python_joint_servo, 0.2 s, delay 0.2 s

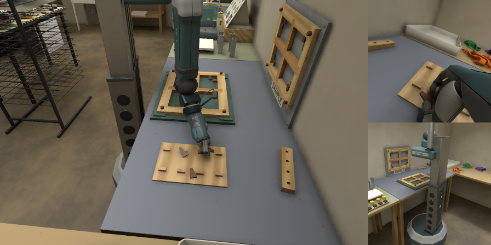R joints 73 89 91 -42 34, 246 -491 811, 37 -6 -93, -16 -99 0, 16, tips 17 25 106, 17 68 107, 6 44 74. Torso joints 900. Base. Camera 113 -1041 1366, 6 79 -62, 100 -7 1
arm.servo_j([1.268, 1.551, 1.580, -0.730, 0.592])
arm.gripper.move(0.016)
arm.move_thumb(0.017, 0.025, 0.106)
arm.move_index(0.017, 0.068, 0.107)
arm.move_middle(0.006, 0.044, 0.074)
torso.move(0.900)
base.move(0.000, 0.000, 0.000)

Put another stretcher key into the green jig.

arm.servo_j([1.268, 1.578, 1.548, -0.727, 0.592])
arm.move_thumb(0.017, 0.026, 0.106)
arm.move_index(0.017, 0.069, 0.107)
arm.move_middle(0.007, 0.044, 0.074)
